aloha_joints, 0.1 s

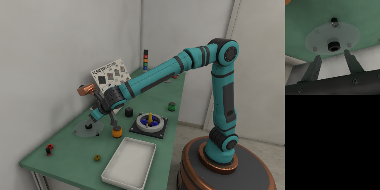R joints -39 14 101 -43 40 69, 760 436 66, 66 -3 -75, 5 100 0, 56. Camera 281 969 537, 32 -85 -42, -93 -37 4
[-0.677, 0.243, 1.761, -0.756, 0.696, 1.210, 0.51]

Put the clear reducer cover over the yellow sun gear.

[-0.675, 0.264, 1.747, -0.766, 0.686, 1.220, 0.51]
